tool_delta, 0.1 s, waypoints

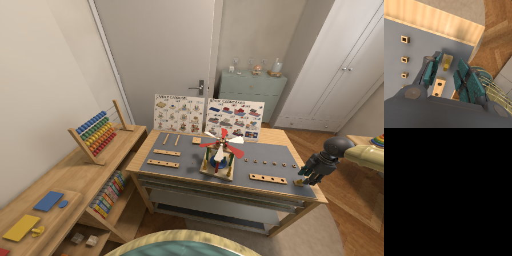R 604 617 372, 0 100 1, -17 1 -98, 40. Base. Camera 701, 0 61 79, 100 0 0

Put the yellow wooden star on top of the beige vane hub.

R500500502 B500500500
